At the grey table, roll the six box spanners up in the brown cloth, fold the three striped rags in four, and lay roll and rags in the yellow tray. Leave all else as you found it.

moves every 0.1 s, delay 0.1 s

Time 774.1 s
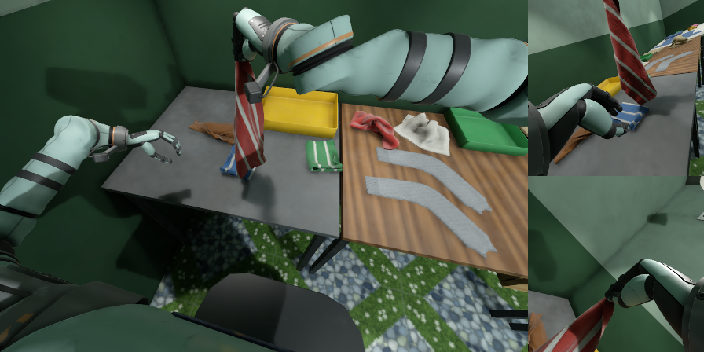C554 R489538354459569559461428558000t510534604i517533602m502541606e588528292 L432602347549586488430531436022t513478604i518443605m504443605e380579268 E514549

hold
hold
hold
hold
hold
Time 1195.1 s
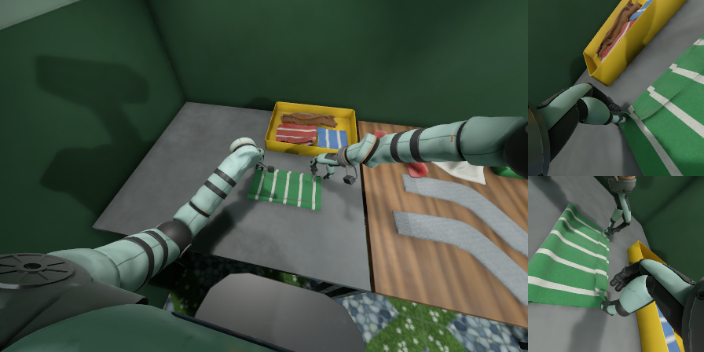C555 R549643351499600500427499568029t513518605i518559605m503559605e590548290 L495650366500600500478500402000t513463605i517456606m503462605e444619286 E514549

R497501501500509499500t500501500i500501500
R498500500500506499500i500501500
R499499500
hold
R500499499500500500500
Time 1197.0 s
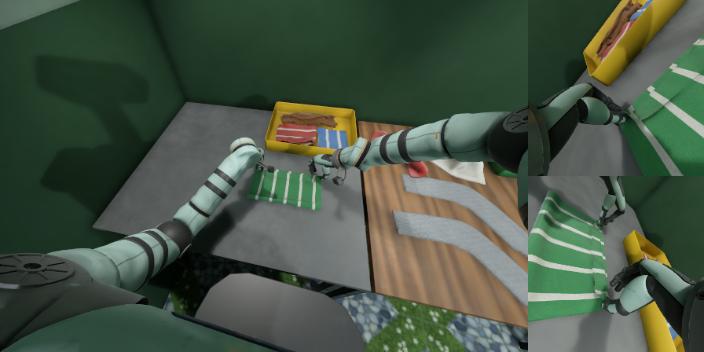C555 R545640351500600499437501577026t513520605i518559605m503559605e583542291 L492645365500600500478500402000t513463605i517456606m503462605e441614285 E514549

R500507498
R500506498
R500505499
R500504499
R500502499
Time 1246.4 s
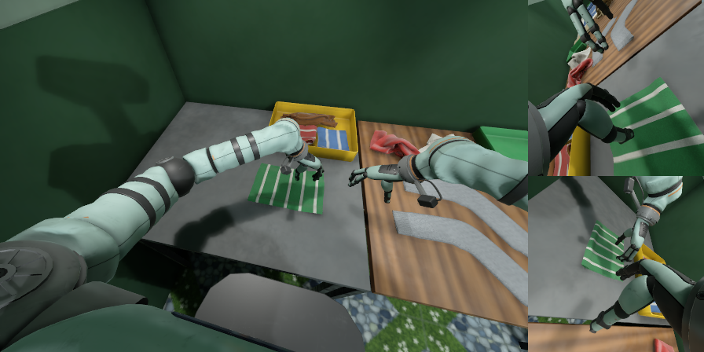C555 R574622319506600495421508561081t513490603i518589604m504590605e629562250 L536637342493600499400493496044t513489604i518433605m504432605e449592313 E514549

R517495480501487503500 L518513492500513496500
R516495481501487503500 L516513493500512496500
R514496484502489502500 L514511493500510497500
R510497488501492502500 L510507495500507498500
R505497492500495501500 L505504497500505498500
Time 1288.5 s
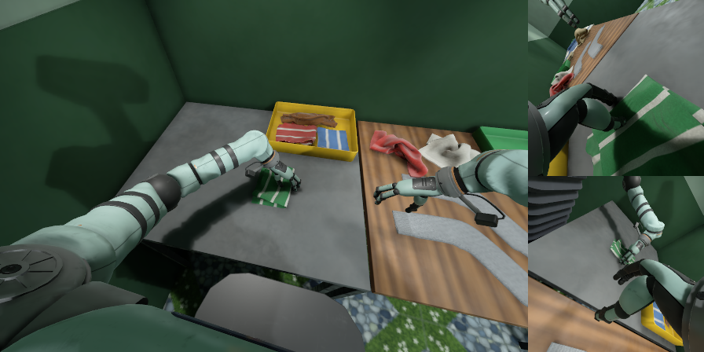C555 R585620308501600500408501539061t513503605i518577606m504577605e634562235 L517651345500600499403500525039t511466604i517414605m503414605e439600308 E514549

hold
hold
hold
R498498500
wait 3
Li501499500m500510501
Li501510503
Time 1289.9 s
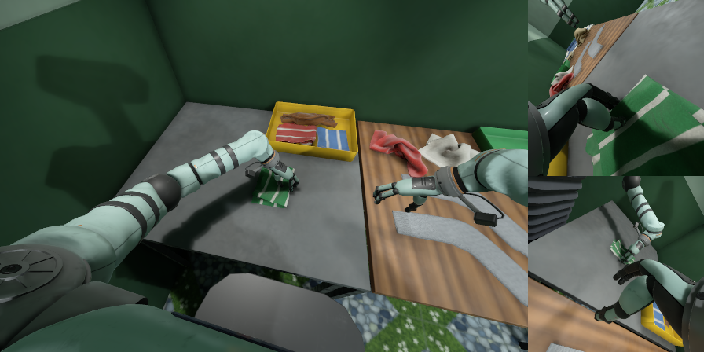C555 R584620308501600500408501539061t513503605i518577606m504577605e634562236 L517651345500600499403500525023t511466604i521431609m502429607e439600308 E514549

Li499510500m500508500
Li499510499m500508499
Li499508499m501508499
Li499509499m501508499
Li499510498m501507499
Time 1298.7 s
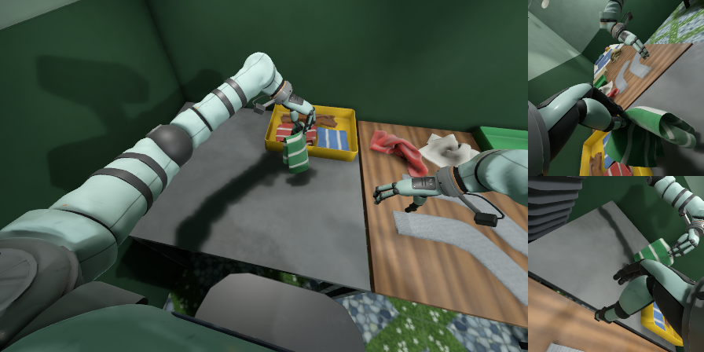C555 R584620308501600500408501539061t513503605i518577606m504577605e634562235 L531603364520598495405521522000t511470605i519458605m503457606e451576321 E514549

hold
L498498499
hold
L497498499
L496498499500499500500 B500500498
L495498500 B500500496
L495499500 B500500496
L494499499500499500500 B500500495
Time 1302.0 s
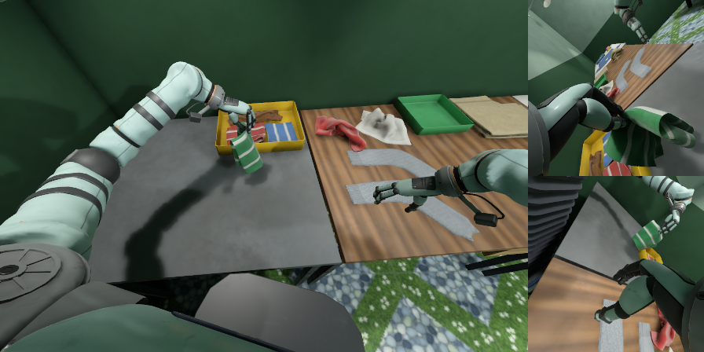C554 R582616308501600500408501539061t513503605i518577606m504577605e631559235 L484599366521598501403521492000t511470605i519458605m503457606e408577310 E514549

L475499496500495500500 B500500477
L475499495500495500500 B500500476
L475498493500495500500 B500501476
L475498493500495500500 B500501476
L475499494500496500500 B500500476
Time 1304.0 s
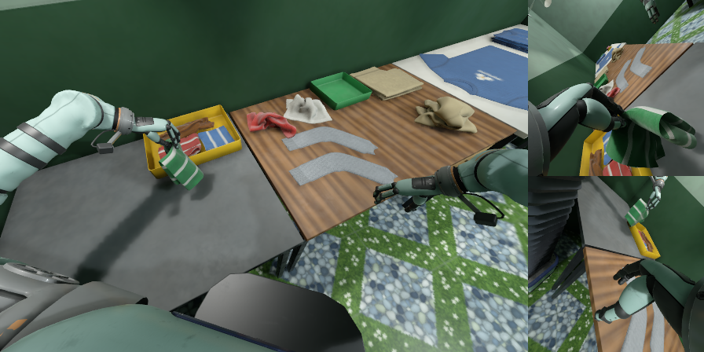C555 R577616307501600500408501539061t513503605i518577606m504577605e627559234 L427600349520598509412521457000t511470605i519458605m503457606e368566271 E514549

L482498488500496500500 B501500480
L483499489500496501500 B500500480
L484499489500496501500 B500500481
L484498488500496500500 B500500481
L485499488500497500500e496497483 B500500482
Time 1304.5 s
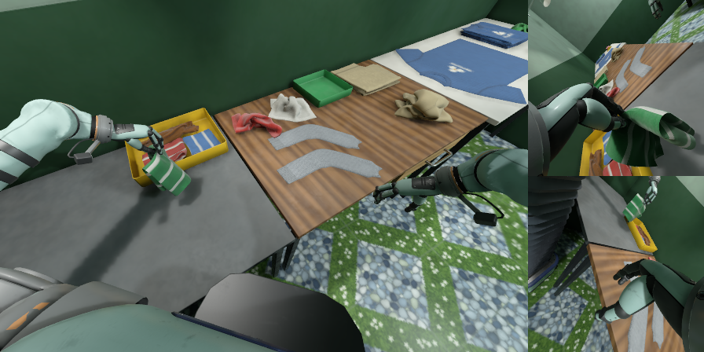C555 R579619307501600500408501539061t513503605i518577606m504577605e628562234 L418603343518598510416521450000t511470605i519458605m503457606e366568260 E514549

L486499489500497500500 B500500483
L486498490500497500500 B500500484
L487499490500497500500 B500500484
L488499490500497500500 B501500485
L489498490499497500500 B501500486
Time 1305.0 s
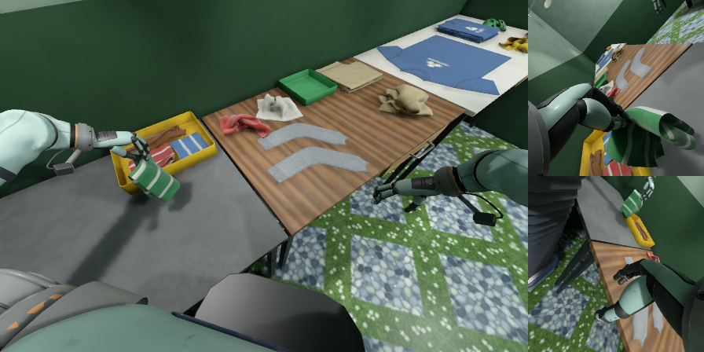C554 R584618311501600500408501539061t513503605i518577606m504577605e634561239 L416602343518598512419522445000t511470605i519458605m503457606e370567257 E514549

L490498491499497501500 B500500487
L491499491500498501500 B500500488
L491499491500498500500 B500500489
L492498492500498500500 B500500490
L493498492500498500500 B500500491
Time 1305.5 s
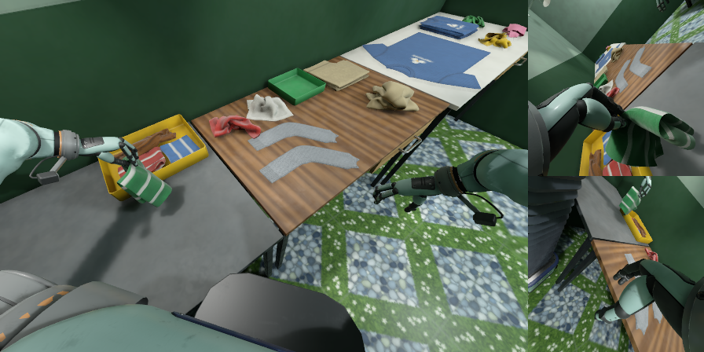C554 R583617308501600500408501539061t513503605i518577606m504577605e633560236 L408601335517598512422521441000t511470605i519458605m503457606e368566247 E514549

L494498493500498500500 B500500491
L495499494 B500500492
L495499495500499500500 B500500494
L496499496 B500500495
L497498496500499500500 B500500495
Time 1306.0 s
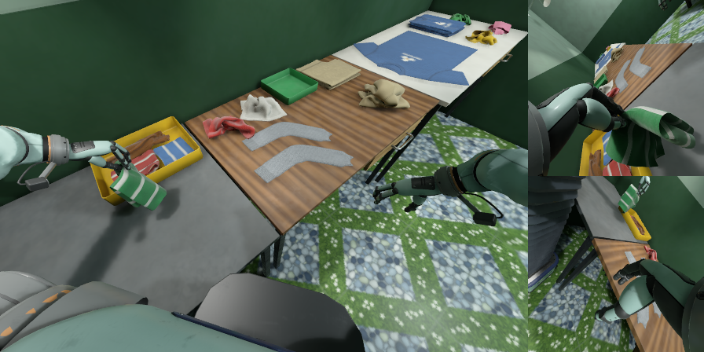C555 R583614306501600500408501539061t513503605i518577606m504577605e632558234 L404598330517598513424521438000t511470605i519458605m503457606e368565240 E514549

L497498496 B500500496
hold
B500500499
hold
L500498499
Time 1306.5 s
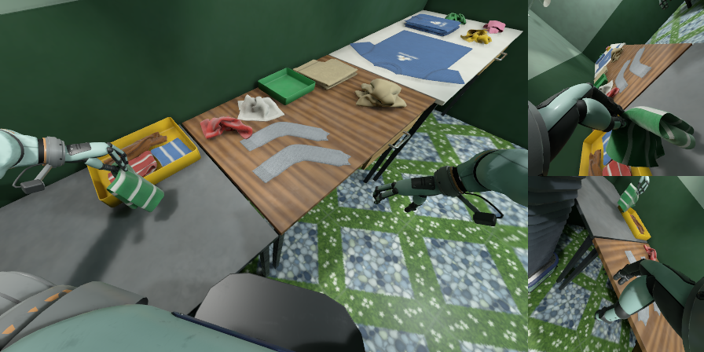C555 R582614306501600500408501539061t513503605i518577606m504577605e632558234 L403598328517598513425521438000t511470605i519458605m503457606e368565238 E514549

hold
hold
L501498500500498500500
L502498502500495500500
L504499503499491501500
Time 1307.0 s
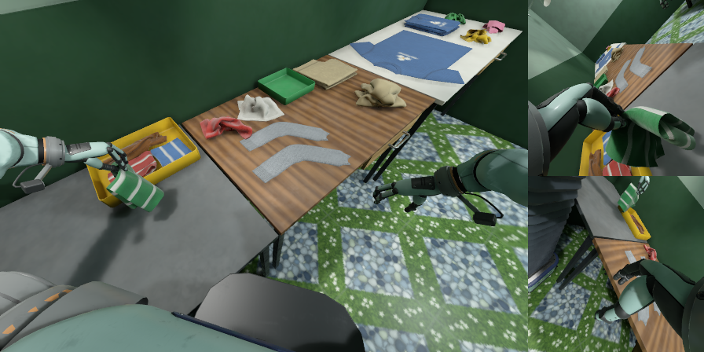C555 R582614306501600500408501539061t513503605i518577606m504577605e632558234 L403598329517598513426521437000t511470605i519458605m503457606e368565238 E514549

L506499505498488501500
L506498507498485501500
L506498508498484502500
L507498508499484502500
L507498508499483501500
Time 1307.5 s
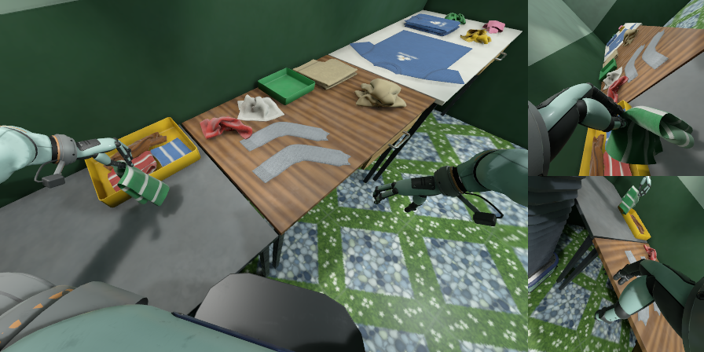C555 R582614306501600500408501539061t513503605i518577606m504577605e632558234 L406598332511599513442517420000t511470605i519459605m503457606e367559239 E514549

L507498508498483501500
L507498507498483501500
L507498508498483501500
L507498508498483501500
L507498508499483501500
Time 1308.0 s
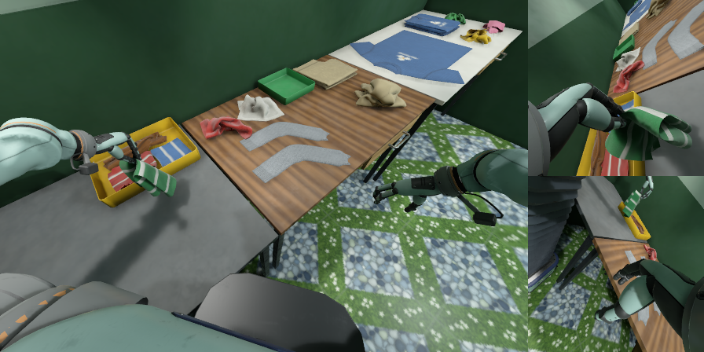C555 R582614306501600500408501539061t513503605i518577606m504577605e632558234 L409598337505599511471512405000t511470605i519459605m503457606e366550245 E514549

L507499508499483501500
L506500508498483501500
L506500508498483500500
L506500508498483499500
L506501507498483499500
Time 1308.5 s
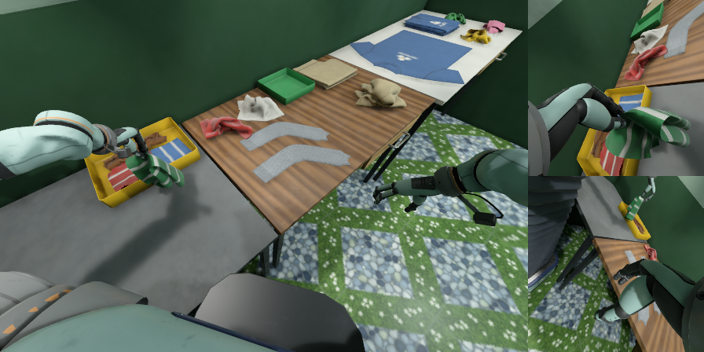C555 R582614306501600500408501539061t513503605i518577606m504577605e632557234 L413599342500600509502509400000t510469605i519459605m503457606e368542257 E514549

L505501507498483499500
L504500507498483499500e535440537
L504499508498483499500
L505500508497483499500
L506501507497483499500
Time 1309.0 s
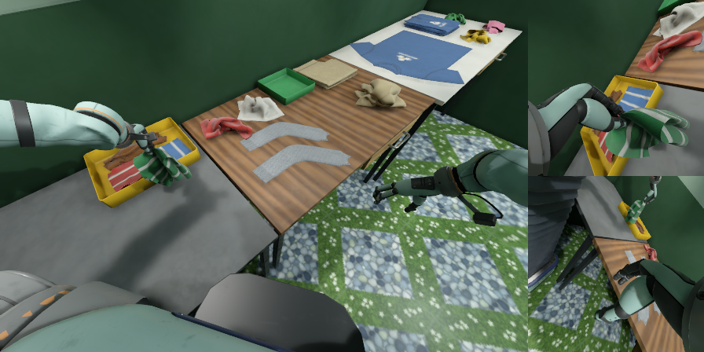C555 R582615306501600500408501539061t513503605i518577606m504577605e632558234 L415601347499600504534504406000t510469605i519459605m503457606e383516275 E514549

L505502507498484499500
L503504506498487500500e523495520
L502506505498489500500e515502516
L501509504499493499500
L499512504499496499500
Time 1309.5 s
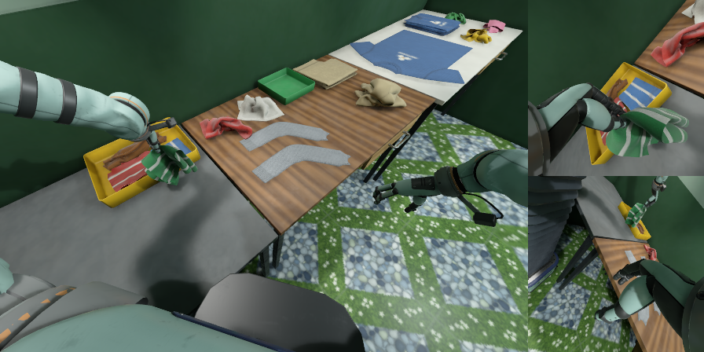C555 R582615306501600500408501539061t513503605i518577606m504577605e632557234 L417603351500600499559500419000t510469605i519459605m503457606e397510287 E514549

L498512503499497499500
L499510501499498499500
L499507500
L499504500500500499500
L499501500
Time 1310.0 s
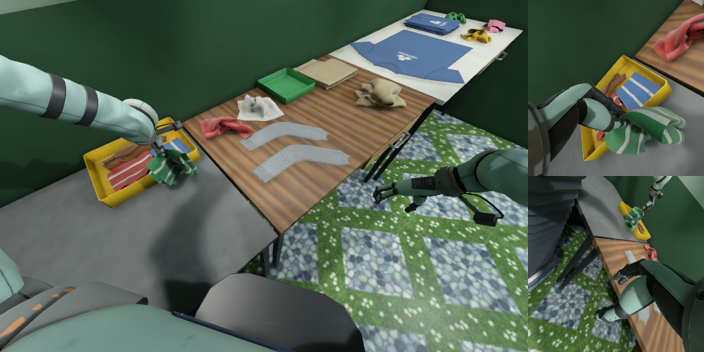C555 R582614306501600500408501539061t513503605i518577606m504577605e632557234 L417610353501600497563497422000t510469605i519459605m503457606e402512292 E514549

hold
hold
hold
hold
hold
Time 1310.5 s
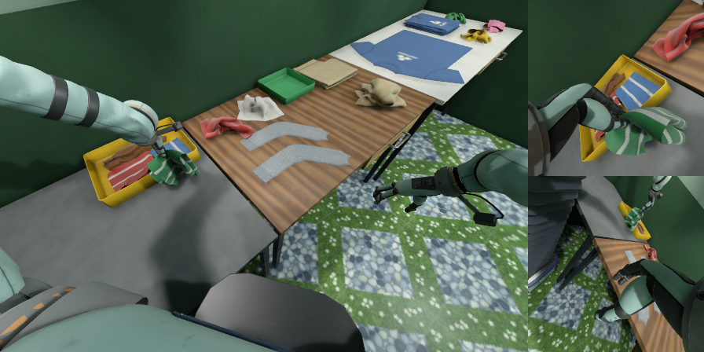C555 R582614306501600500408501539061t513503605i518577606m504577605e632557234 L417611353502600497563497422000t510469605i519459605m503457606e402512293 E514549

L501498499
hold
hold
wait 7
L498498497500502500500
L496498494500505500500
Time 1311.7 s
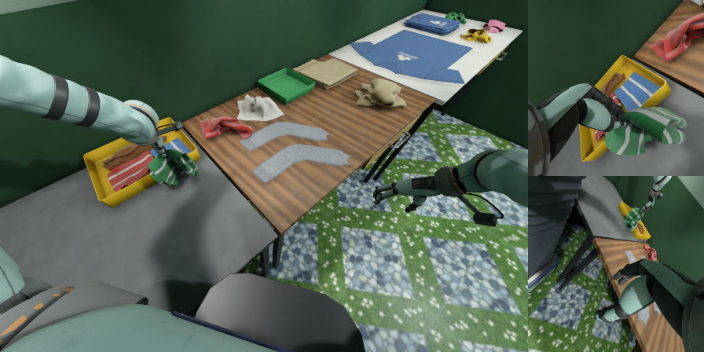C555 R582614306501600500408501539061t513503605i518577606m504577605e632557234 L417610353502600497563497422000t510469605i519459605m503457606e401512292 E514549

L492497491501509500500
L488496489501512500500
L486496486501515501500
L486496485501516501500
L486496485501517500500
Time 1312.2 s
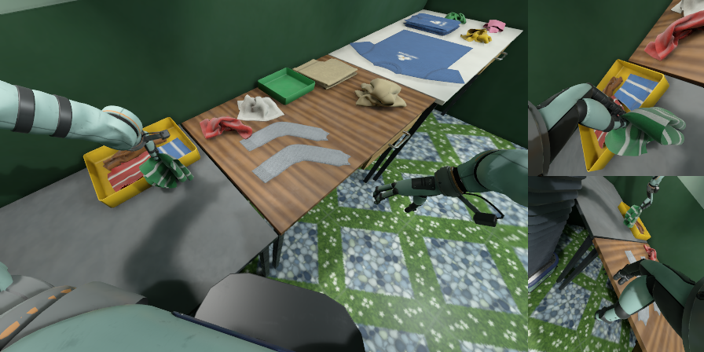C555 R582614306501600500408501539061t513503605i518577606m504577605e632557234 L412609348501600498547498412000t510469605i519459605m503457606e390515284 E514549

L486496485501517500500
L488497486501515500500e463545458
L489498487500514500500
L491497490500510501500
L494497493501506501500
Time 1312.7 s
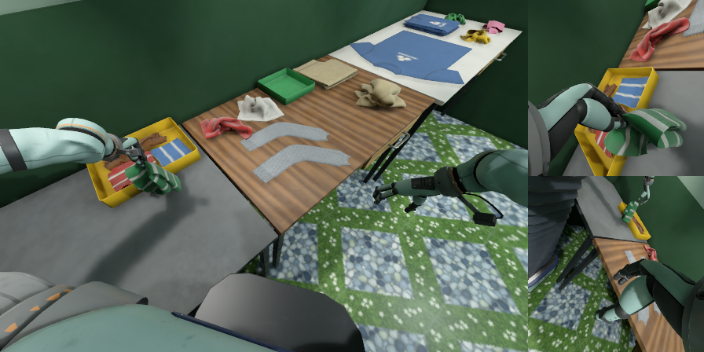C555 R582614306501600500408501539061t513503605i518577606m504577605e632558234 L405609341501600500517500401000t510469605i519459605m503457606e370537260 E514549

hold
L500498499500501500500
hold
hold
hold
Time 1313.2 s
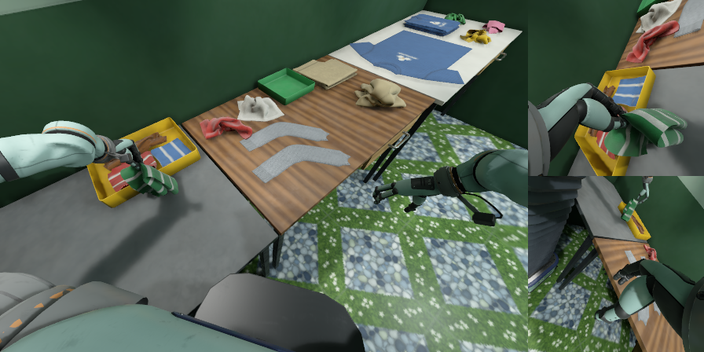C555 R582615307501600500408501539061t513503605i518577606m504577605e632558234 L404608340500600500513500401000t510469605i519459605m503457606e369539258 E514549

Le499509499
Le496527493
Re500502500 Le496541491
Le499548491
Le503551492
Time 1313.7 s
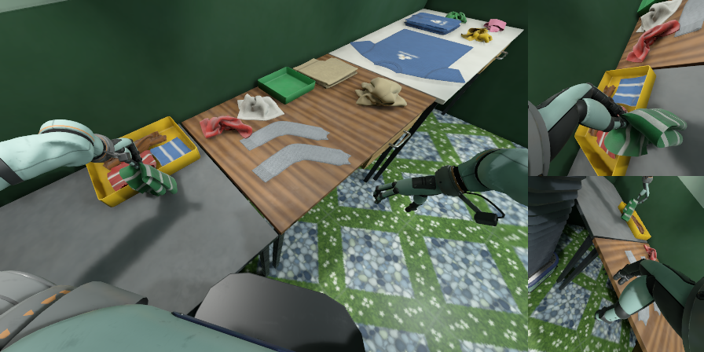C555 R582614306501600500408501539061t513503605i518577606m504577605e632557234 L404607340500600500513500401000t510469605i519459605m503457606e367549255 E514549

Le508553495
L501499499e512552497
Le518552501
Le516540501
hold
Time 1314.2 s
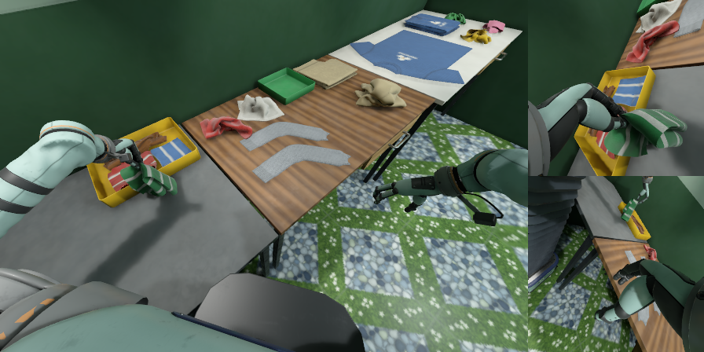C555 R582614306501600500408501539061t513503605i518577606m504577605e632558234 L404608340500600500513500401000t510469605i519459605m503457606e373578252 E514549

hold
hold
hold
L502499501500498500500
L504499503500495500500
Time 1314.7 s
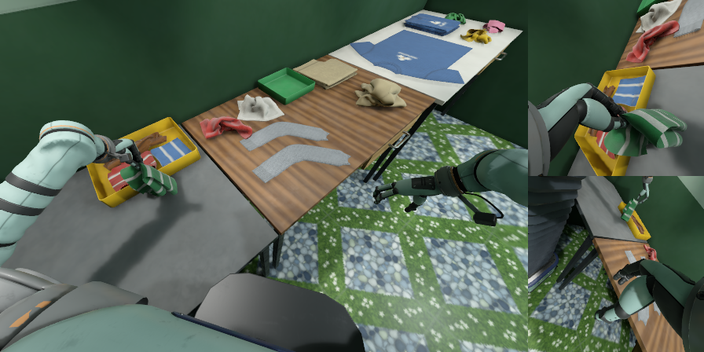C555 R582614306501600500408501539061t513503605i518577606m504577605e632558234 L404608340500600500513500401000t510469605i519459605m503457606e375582252 E514549

L506500506499492500500
L509500509499489500500
L511501511499486499500
L512502512499484499500e509503526
L512501512500484500500
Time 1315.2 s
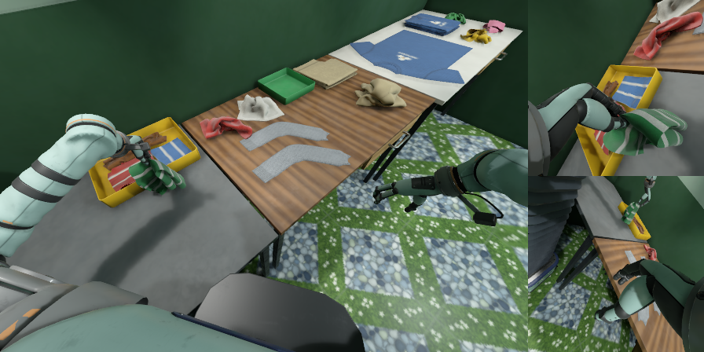C555 R582614306501600500408501539061t513503605i518577606m504577605e632558234 L409609345501600498533498406000t510469605i519459605m503457606e376581261 E514549

L512501512500484500500
L512501512499485499500
L510501513499486499500
L505502512499489499500
L501503511499493499500
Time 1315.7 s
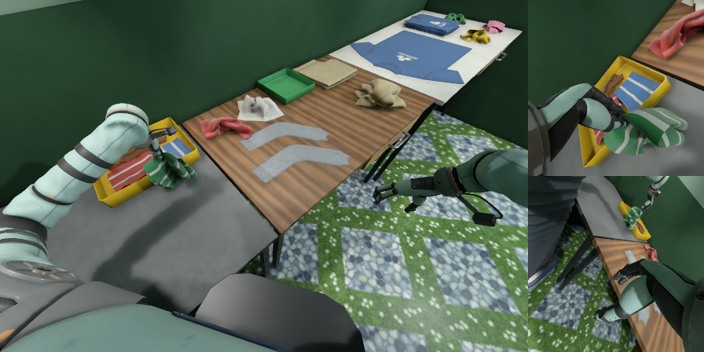C555 R582615306501600500408501539061t513503605i518577606m504577605e632558234 L415612353502600497560496420000t510469605i519459605m503457606e384584277 E514549

L497504511499496499500
L493504511498499499500
L491504511498500498500
L491504510499500498500
L491504510499500499500
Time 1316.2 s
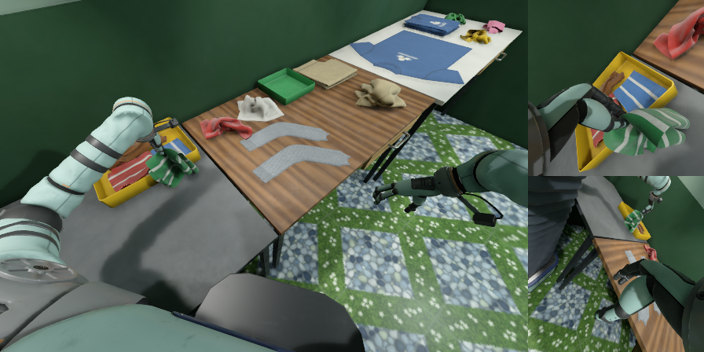C555 R582615306501600500408501539061t513503605i518577606m504577605e632558234 L412615359505600493563491423000t510469605i519459605m503457606e386584281 E514549

L491505510499500499500
L491506510498500498500
L492506510498500498500
L492507509498500498500
L491507509
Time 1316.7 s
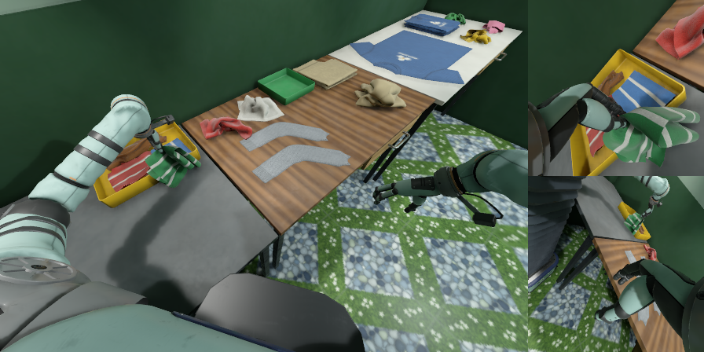C555 R582615306501600500408501539061t513503605i518577606m504577605e632558234 L407619366509599489562485423000t510469605i519459605m503457606e389585284 E514549

L492507509499500499500
L492507509498500498500
L492507509498500498500
L492507508499500499500
L493507507499500499500
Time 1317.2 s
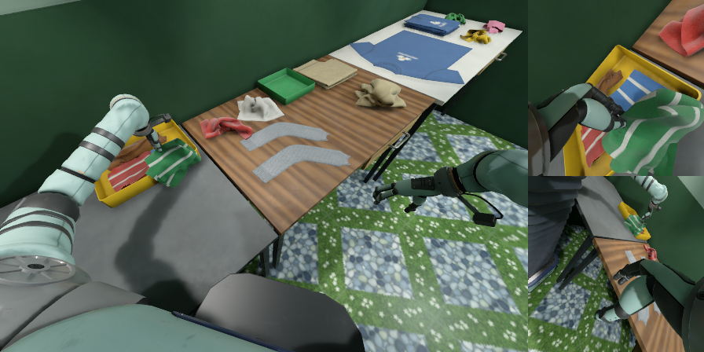C555 R582615306501600500408501539061t513503605i518577606m504577605e632558234 L402624371512598485562481424000t510469605i519459605m503457606e392585288 E514549

L493507507499500498500
L493507507499500499500
L494507507499500499500
L495506506499500499500
L495505505499500499500
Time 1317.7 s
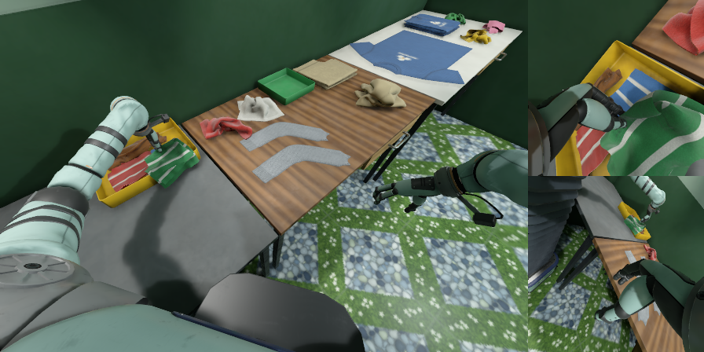C555 R582615306501600500408501539061t513503605i518577606m504577605e632558234 L399629375514597482561477424000t510469605i519459605m503457606e394585291 E514549

L496504504
L497502502
L499499500500500500500
hold
hold
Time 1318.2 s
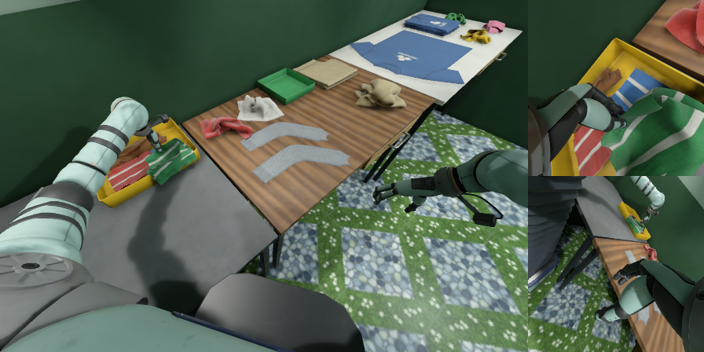C555 R582615306501600500408501539061t513503605i518577606m504577605e632558233 L397631377515597481561476424000t510469605i519459605m503457606e396584293 E514549

hold
hold
hold
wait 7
L499499500
L498500501
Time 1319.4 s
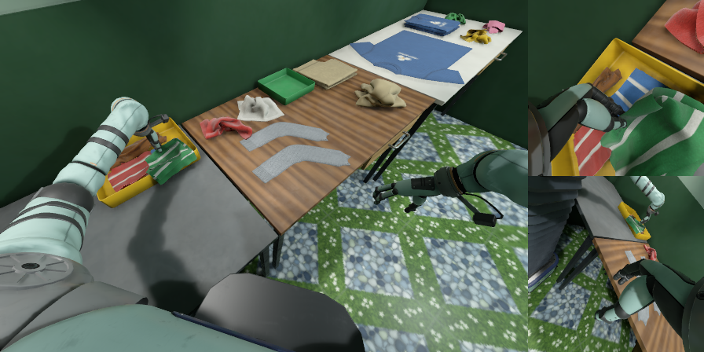C555 R582615306501600500408501539061t513503605i518577606m504577605e632558233 L397631377515597481561476424000t510469605i519459605m503457606e397584293 E514549

L496501503
L494502505
L493502505
L493503506
L493503506
